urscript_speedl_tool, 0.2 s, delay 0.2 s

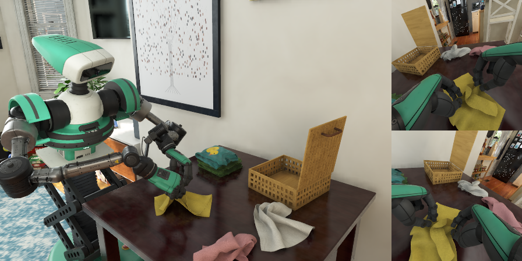R -89 542 933, 9 92 38, 97 0 -22, 0, tips 17 41 123, 24 57 125, 7 55 124, -10 43 56, -22 42 51. L -76 548 1009, -8 91 -41, -96 3 27, 0, tips 16 -43 122, 23 -56 125, 6 -54 124, -10 -43 56, -22 -42 51. Camera 1352, -1 32 95, 100 3 0

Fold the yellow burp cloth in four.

speedl(in_tool([0.003, -0.004, -0.014, -0.02, -0.02, 0.02]), a=5) # right
rq_move(255) # right
set_thumb([0.000, 0.000, 0.000]) # right
set_index([0.000, 0.000, 0.000]) # right
set_middle([0.000, 0.000, 0.000]) # right
set_ring([0.000, 0.000, 0.000]) # right
set_little([0.000, 0.000, 0.000]) # right
speedl(in_tool([-0.003, 0.001, 0.001, 0.00, 0.00, 0.00]), a=5) # left
rq_move(255) # left
set_thumb([0.000, 0.000, 0.000]) # left
set_index([0.000, 0.000, 0.000]) # left
set_middle([0.000, 0.000, 0.000]) # left
set_ring([0.000, 0.000, 0.000]) # left
set_little([0.000, 0.000, 0.000]) # left
